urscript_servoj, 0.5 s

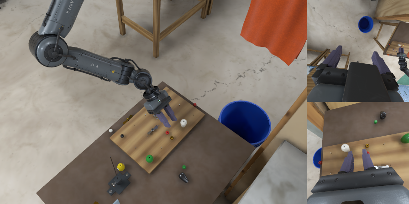R joints 6 57 -72 105 31 -38 -121, 387 -289 56, 71 0 -71, 0 -100 0, 29. L joints 139 -9 129 78 74 52 -149, 541 374 592, 0 0 -100, 0 -100 0, 94. Torso joints 646. Base. Camera 710 -742 1040, -37 40 -84, 74 68 0
servoj([0.1088, 0.9913, -1.2644, 1.8297, 0.5366, -0.6667, -2.1089]) # right
rq_move(177) # right
servoj([2.4199, -0.1656, 2.2586, 1.3629, 1.2984, 0.9128, -2.5941]) # left
rq_move(0) # left
set_torso([0.646])
set_base([0.000, 0.000, 0.0000])

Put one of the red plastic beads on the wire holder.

servoj([0.1401, 1.0549, -1.2569, 1.7953, 0.4122, -0.5394, -2.0617]) # right
